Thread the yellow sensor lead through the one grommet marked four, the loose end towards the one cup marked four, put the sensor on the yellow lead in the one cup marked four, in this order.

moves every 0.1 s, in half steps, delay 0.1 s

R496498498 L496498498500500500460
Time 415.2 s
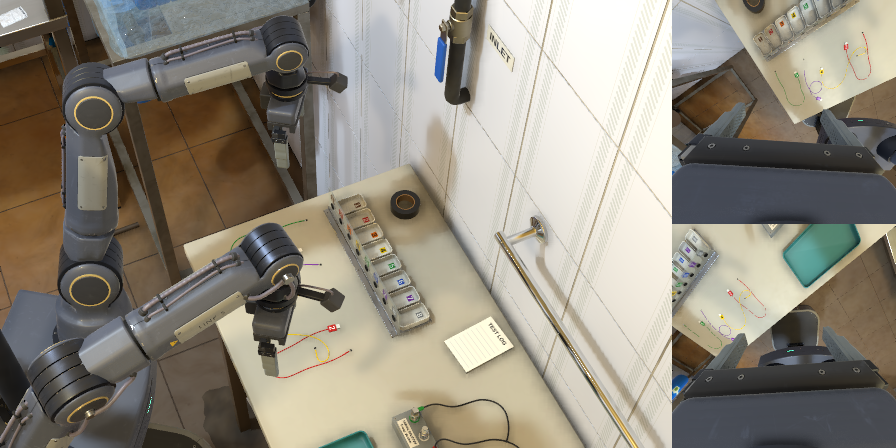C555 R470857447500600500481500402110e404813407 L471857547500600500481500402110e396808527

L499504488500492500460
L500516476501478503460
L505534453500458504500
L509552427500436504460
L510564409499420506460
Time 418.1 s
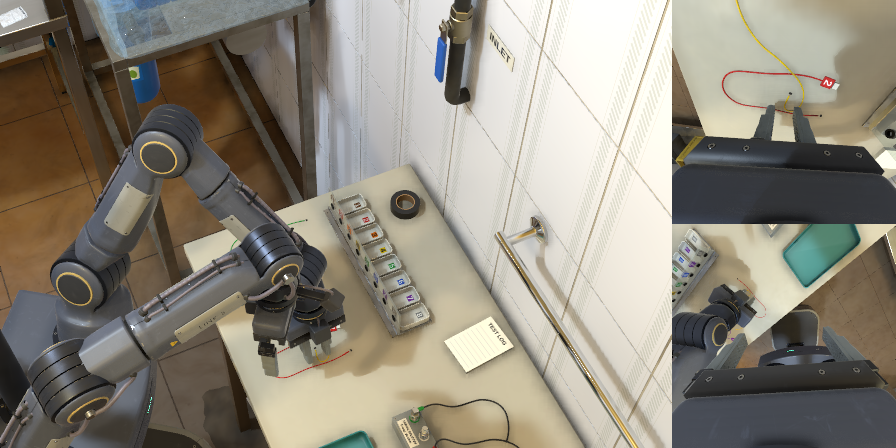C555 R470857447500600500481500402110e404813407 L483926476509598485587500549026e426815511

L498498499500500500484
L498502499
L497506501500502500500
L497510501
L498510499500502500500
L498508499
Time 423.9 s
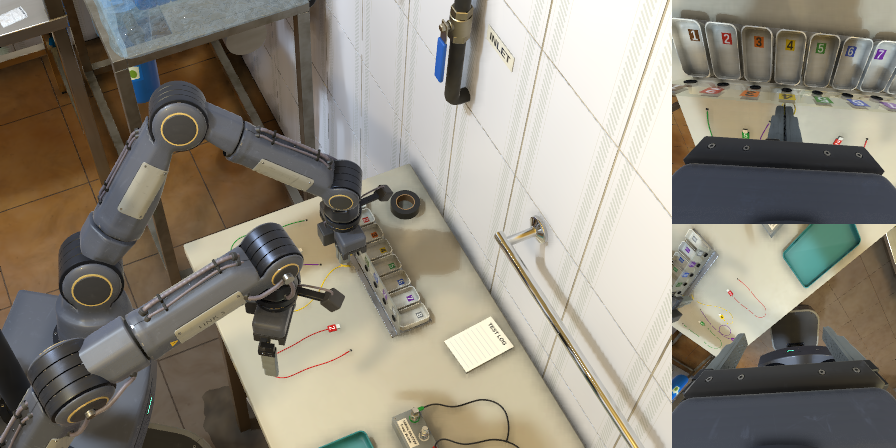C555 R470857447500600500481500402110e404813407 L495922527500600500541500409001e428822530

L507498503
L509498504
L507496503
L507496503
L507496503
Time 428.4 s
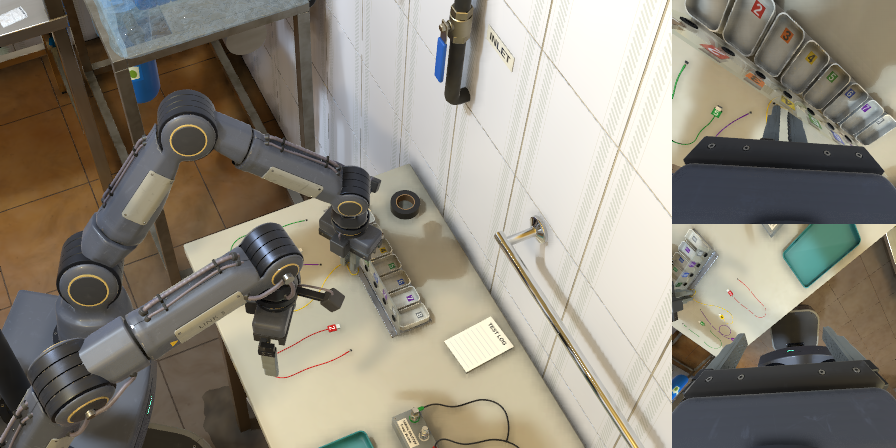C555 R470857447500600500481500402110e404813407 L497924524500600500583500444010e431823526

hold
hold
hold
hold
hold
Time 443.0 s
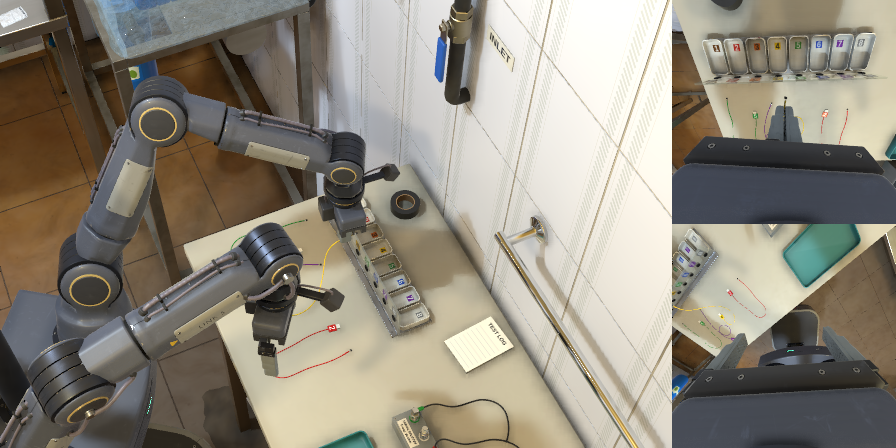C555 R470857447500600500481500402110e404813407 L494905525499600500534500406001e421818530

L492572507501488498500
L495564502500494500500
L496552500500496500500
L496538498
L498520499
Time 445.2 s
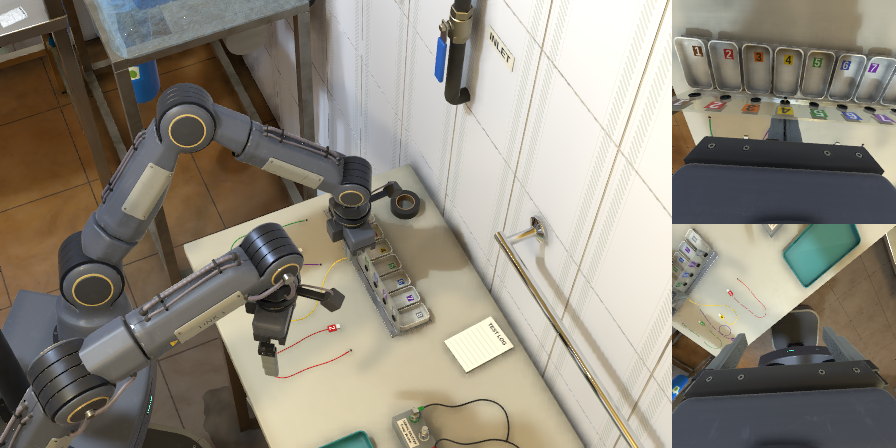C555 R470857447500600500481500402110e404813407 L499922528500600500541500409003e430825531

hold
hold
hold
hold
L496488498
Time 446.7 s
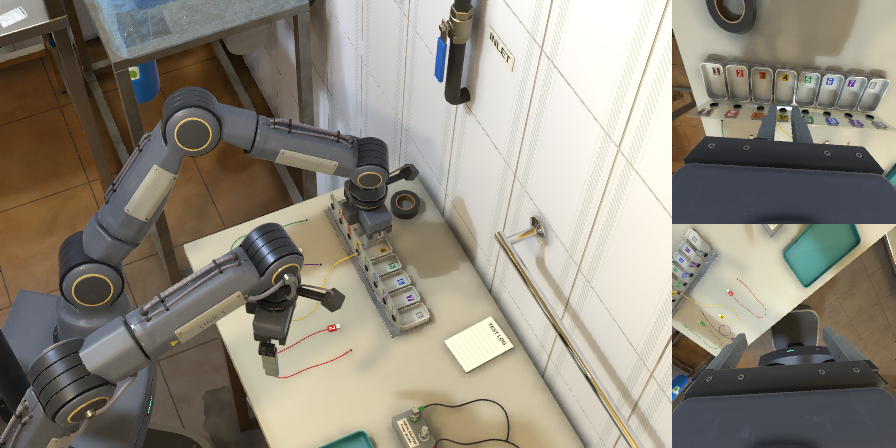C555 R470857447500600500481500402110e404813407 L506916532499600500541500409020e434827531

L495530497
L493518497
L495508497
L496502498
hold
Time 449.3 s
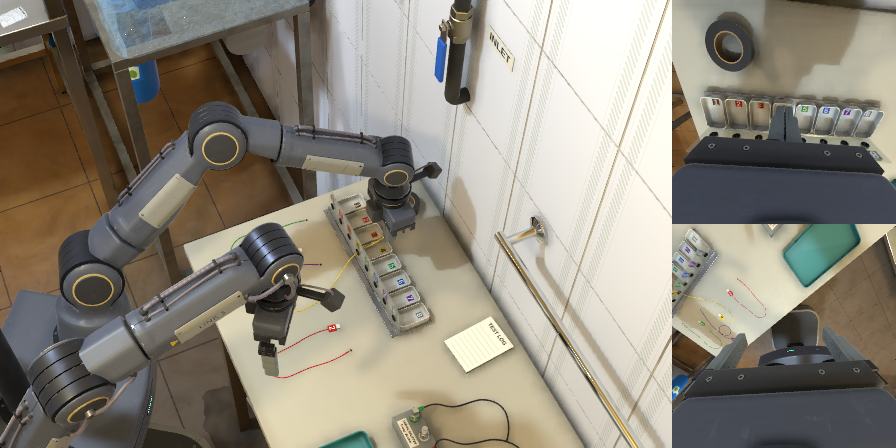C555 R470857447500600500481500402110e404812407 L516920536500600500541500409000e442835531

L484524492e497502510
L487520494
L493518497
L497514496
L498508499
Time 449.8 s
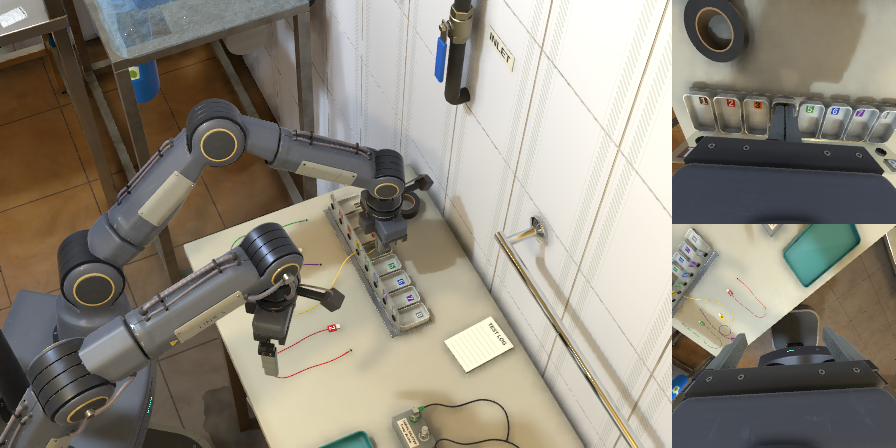C555 R470857447500600500481500402110e404812407 L513927535500600500541500409000e441836532

L498504499
hold
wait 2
L498498499500500500510
L498498499500500500508
hold
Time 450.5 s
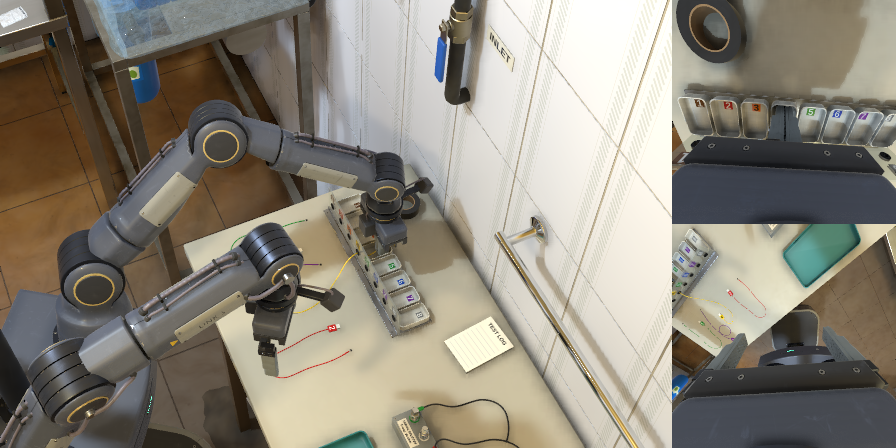C555 R470857447500600500481500402110e404812407 L513928535500600500541500409000e442836533

hold
hold
hold
hold
hold
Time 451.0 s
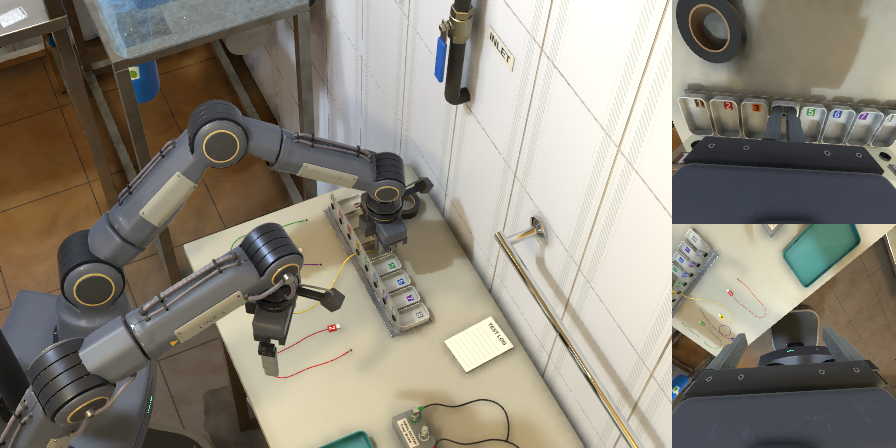C555 R470857447500600500481500402110e404812407 L513928535500600500541500409007e442836533

L496492498
L496484498
L496470498
L496452498
L495434497
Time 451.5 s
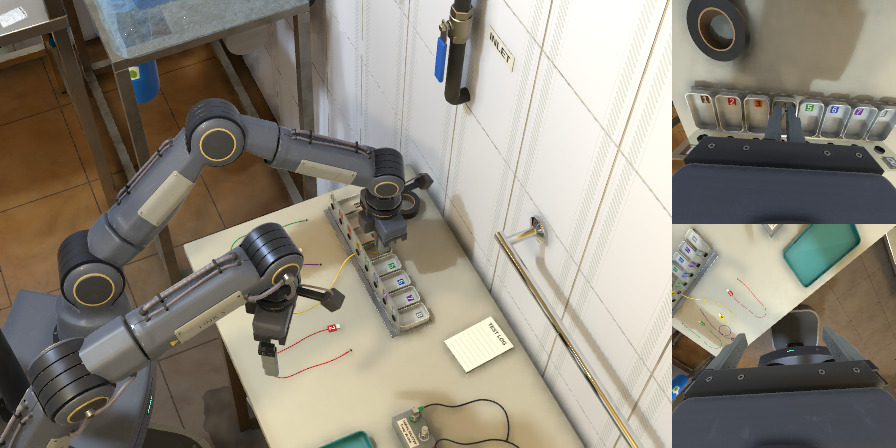C555 R470857447500600500481500402110e404812407 L513922535500600500541500409007e440833532

L492418494
L487410494
L486406493
L489418495500500500540
L491442496500500500540
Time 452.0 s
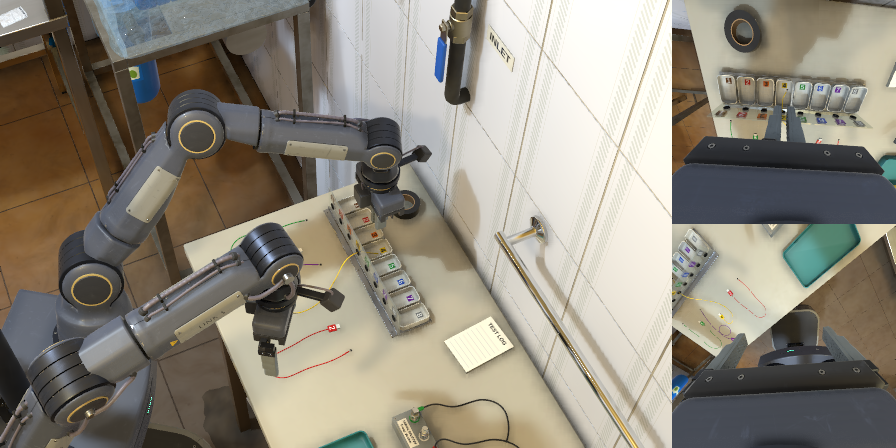C555 R470857447500600500481500402110e404812407 L510899534500600500541500409007e433826530

L493468497500500500540
L496486498500500500540
L498496499500500500534
hold
hold
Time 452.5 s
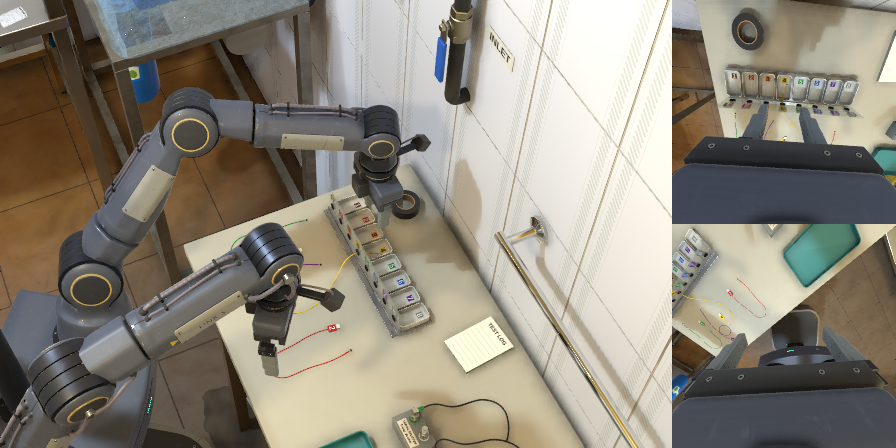C555 R470857447500600500481500402110e404812407 L510895534500600500541500409050e432825529

hold
hold
hold
hold
hold
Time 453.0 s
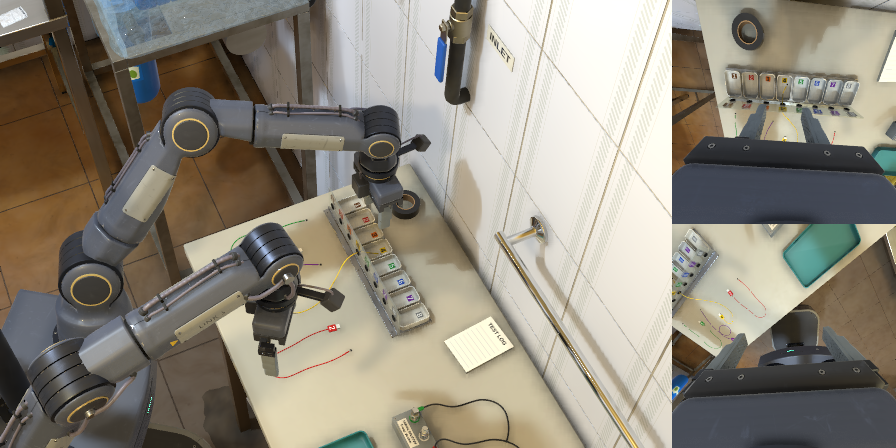C555 R470857447500600500481500402110e404812407 L510895534500600500541500409050e432825529

hold
hold
hold
hold
hold
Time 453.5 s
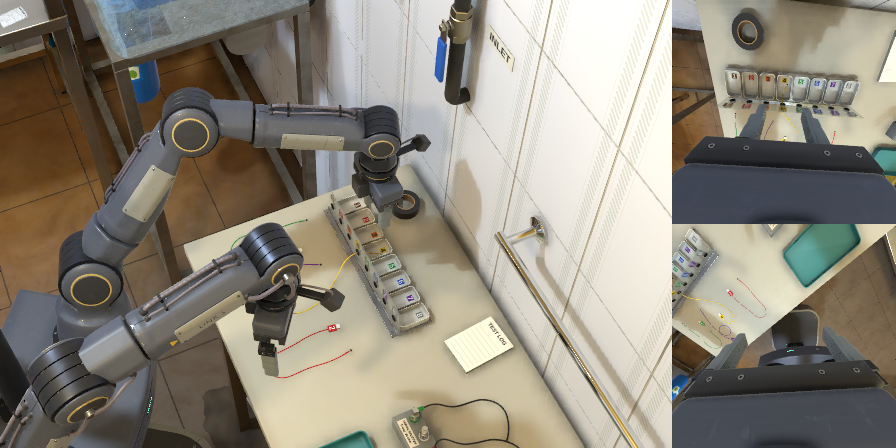C555 R470857447500600500481500402110e404812407 L510895534500600500541500409050e432825529

done
